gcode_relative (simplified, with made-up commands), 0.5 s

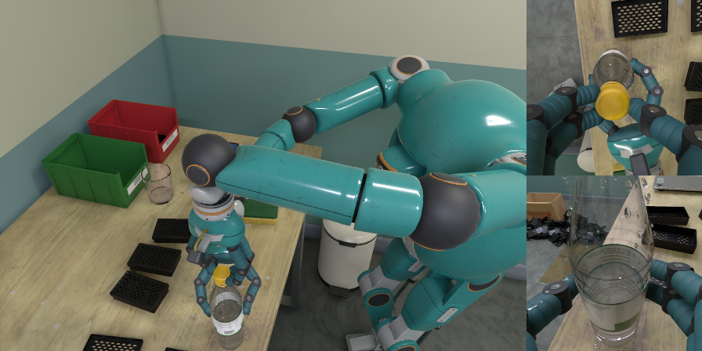R 582 265 99, 11 91 -40, 99 -12 1, 53, tips 0 -36 145, 12 34 146, -12 33 147. L 583 272 220, 0 0 -100, 88 -48 0, 20, tips 0 20 145, 12 -20 146, -12 -16 145. Camera 567 709 778, -10 -77 -63, -99 14 -1

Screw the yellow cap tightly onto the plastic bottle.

T1 G91 G1 X0.0 Y0.0 Z0.0 A0.0 B0.0 C0.0 S37.9
T2 G91 G1 X-0.6 Y-0.3 Z-1.4 A-0.1 B0.3 C-57.6 S5.4
